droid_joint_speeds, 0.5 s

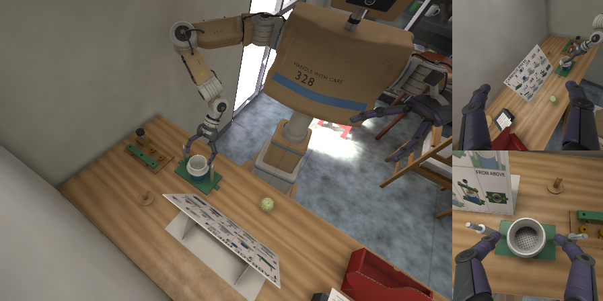R joints 83 57 -120 121 -38 -50 -128, 408 -339 145, 57 -5 -82, -11 -99 -1, 92, tips 0 -55 146, 0 54 147. L joints 104 45 -48 124 -82 6 -159, 406 128 559, 54 -61 -58, -83 -49 -26, 126, tips 0 75 146, 0 -74 147. Torso joints 673. Base. Camera 852 -72 902, -56 -19 -81, -43 90 9

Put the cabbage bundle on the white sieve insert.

[0.49, -0.44, 0.12, 0.36, -0.88, 0.29, 0.92, 0.27, 0.000, 0.000, 0.000, 0.000, 0.000, 0.000, 0.00, 0.00, 0.00, -0.01, 0.00, 0.00, -0.01, 0.00, 0.000, 0.000, 0.000, 0.000, 0.000, 0.000, -0.001, 0.000, 0.000, 0.000]
